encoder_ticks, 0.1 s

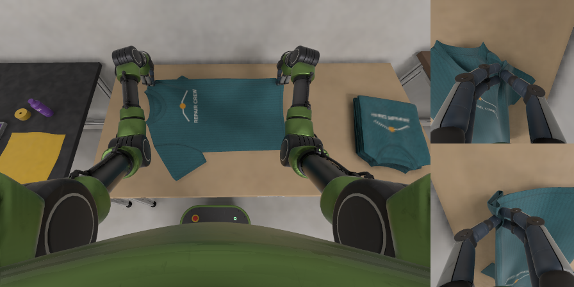R joints 9 31 73 13 -59 162, 737 -306 127, 11 0 -99, -99 -11 -11, 0, tips 0 -10 144, 12 4 146, -12 4 147. L joints 9 31 73 13 -59 161, 737 303 127, 12 0 -99, 99 -13 12, 0, tips 0 6 146, 12 -11 147, -12 -9 146. Torso joints 657. Base. Head 0 66. Camera 95 0 839, 40 0 -92, 0 -100 0
2156,2399,2880,2196,1376,3887,0,0,-10,144,12,4,146,-12,4,147,2154,2397,2884,2199,1376,3880,0,0,6,146,12,-11,147,-12,-9,146,657,0,0,2048,2049,2799

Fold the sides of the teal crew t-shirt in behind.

2157,2401,2910,2197,1360,3890,0,0,12,132,12,-13,137,-12,-14,137,2155,2402,2911,2199,1356,3885,0,0,-19,130,12,9,137,-12,6,138,657,0,0,2048,2049,2799
